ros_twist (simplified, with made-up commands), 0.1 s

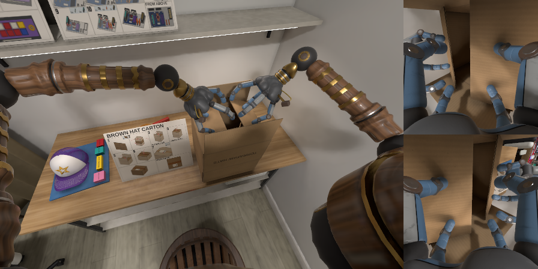R 599 -303 387, -3 67 -75, 67 57 48, 128, tips 0 -73 179, 75 0 179, 0 74 179, -73 2 179. L 585 -174 387, 4 -66 -75, -73 49 -47, 129, tips 0 74 179, 75 0 179, 0 -75 179, -73 -1 179. Base. Camera 111 -16 876, 61 -11 -78, -18 -98 0

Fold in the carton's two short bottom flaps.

right_twist: {linear: {x: -0.003, y: -0.003, z: -0.172}, angular: {x: -0.50, y: 0.01, z: -0.01}}
right_gripper: {position: 0.129}
right_thumb: {thumb_x: 0.000, thumb_y: 0.000, thumb_z: 0.000}
right_index: {index_x: 0.000, index_y: 0.000, index_z: 0.000}
right_middle: {middle_x: 0.000, middle_y: 0.000, middle_z: 0.000}
right_ring: {ring_x: -0.013, ring_y: -0.012, ring_z: -0.005}
left_twist: {linear: {x: 0.002, y: 0.006, z: -0.177}, angular: {x: 0.50, y: 0.04, z: -0.01}}
left_gripper: {position: 0.130}
left_thumb: {thumb_x: 0.000, thumb_y: 0.000, thumb_z: 0.000}
left_index: {index_x: 0.000, index_y: 0.000, index_z: 0.000}
left_middle: {middle_x: 0.000, middle_y: 0.000, middle_z: 0.000}
left_ring: {ring_x: -0.009, ring_y: 0.006, ring_z: 0.003}
cmd_vel: {linear: {x: 0.000, y: 0.000}, angular: {z: 0.00}}
